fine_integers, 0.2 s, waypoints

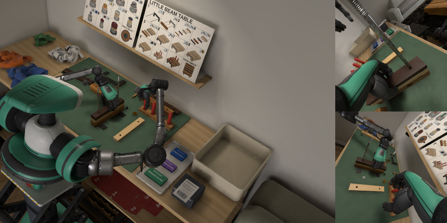R 539 -145 1091, 0 0 -100, 45 89 0, 52, tips 15 13 124, 21 80 125, 4 80 125, -13 81 122, -27 83 110. L 523 90 910, -1 0 -100, 6 100 0, 32, tips 16 -23 124, 21 -71 125, 4 -71 125, -13 -70 122, -27 -69 109. Base. Camera -521 -910 2232, 64 37 -67, 60 -79 14
53895,-14540,109088,-7294,-30550,2,5236,1481,1268,12441,2115,8011,12534,395,7996,12514,-1261,8092,12155,-2710,8258,10965,52295,9034,90968,-868,-31306,44,3244,1574,-2328,12418,2110,-7060,12517,420,-7084,12468,-1284,-7044,12191,-2729,-6873,10885,0,0,0

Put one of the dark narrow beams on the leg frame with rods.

53989,-14460,109152,-7293,-30546,2,5266,1491,1326,12442,2112,8056,12536,399,7909,12509,-1255,7954,12157,-2707,8280,10947,52295,9034,90768,-852,-31242,3,3016,1524,-2264,12419,2111,-7061,12517,420,-7134,12517,-1285,-7094,12243,-2722,-6859,10883,-16,3,-4
